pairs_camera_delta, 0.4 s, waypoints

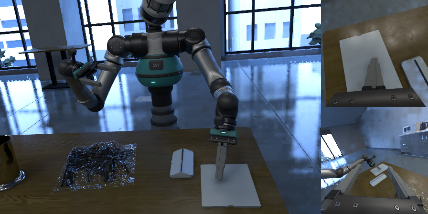R -194 -109 1034, 81 21 -55, -55 62 -57, 80. L 178 206 870, -16 96 -21, -94 -8 34, 0. Camera 514, -9 -94 -32

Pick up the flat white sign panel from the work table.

R: position x=+0 y=+0 z=+0 | L: position x=+1 y=+5 z=-2 rotation rx=-0.6 ry=-0.4 rz=+0.5 grip=+1
